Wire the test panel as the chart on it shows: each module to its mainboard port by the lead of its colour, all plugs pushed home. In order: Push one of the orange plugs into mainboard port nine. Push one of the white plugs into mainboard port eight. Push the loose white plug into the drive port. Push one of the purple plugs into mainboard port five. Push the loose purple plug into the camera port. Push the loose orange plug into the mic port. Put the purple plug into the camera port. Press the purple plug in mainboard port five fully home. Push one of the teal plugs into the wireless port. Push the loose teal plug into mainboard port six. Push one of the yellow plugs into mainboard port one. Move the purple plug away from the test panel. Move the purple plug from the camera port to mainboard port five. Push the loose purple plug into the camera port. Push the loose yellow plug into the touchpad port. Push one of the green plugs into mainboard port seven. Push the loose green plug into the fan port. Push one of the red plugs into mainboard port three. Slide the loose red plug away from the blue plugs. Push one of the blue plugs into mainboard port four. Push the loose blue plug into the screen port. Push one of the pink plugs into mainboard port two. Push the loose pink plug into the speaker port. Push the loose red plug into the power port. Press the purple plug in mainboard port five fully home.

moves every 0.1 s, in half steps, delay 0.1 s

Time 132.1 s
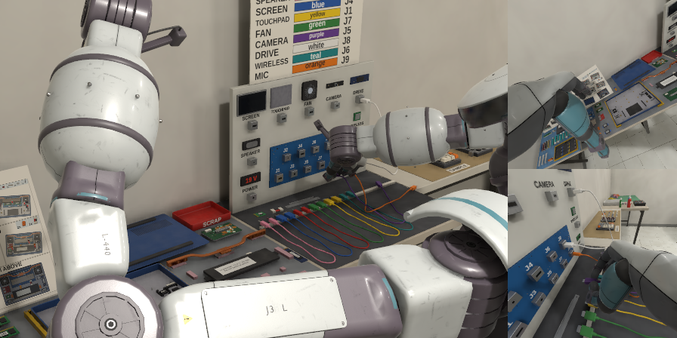C522 R558701734465582546579499562000t524543632i528571636m509556579e657632648 L439600525501600499563499422119t521514652i530370654m506370654e462615414

R458518551503502501500i501489494
R464512545503502501500
R472512535
R485502521
R495500508
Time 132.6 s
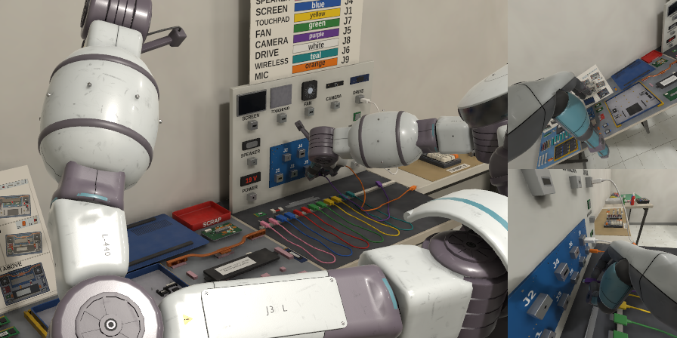C522 R549704744466581547580498560000t523543633i527571636m509556579e642636648 L439600525501600499563499423119t521514652i530370654m506370654e462615414

Rt502508497i502491495
Rt501505498i501494496m500500499
Rt501504499i501495497
hold
hold
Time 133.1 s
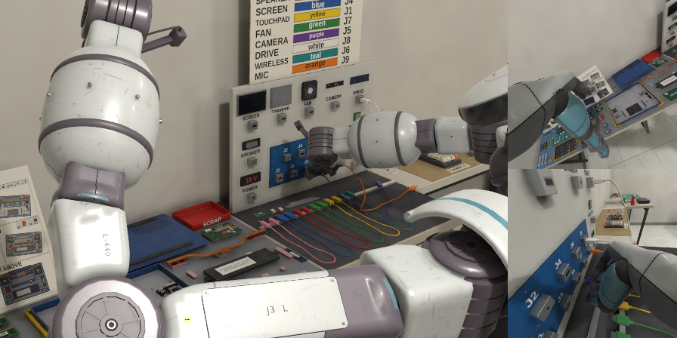C522 R549704744466581547580498560000t523543633i527571636m509556578e642636648 L439600524501600499563499422119t521514652i530370654m506370654e462615414

R498502501
hold
hold
hold
R496492500503512501500i501494497
R490486503504522500500t501505498
